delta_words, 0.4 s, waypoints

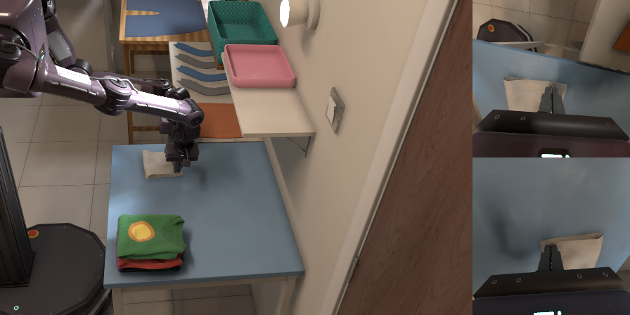R -105 1179 1360, -17 97 19, -95 -11 -28, 2. L -140 1178 1473, -12 98 -16, 96 15 24, 3. Base. Camera 1203, 6 63 77, 100 -9 0

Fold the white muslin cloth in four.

R right 4 down 2 away 1 tipaway 0 open 13 L right 4 down 2 away 1 tipaway 0 open 13 B500500500
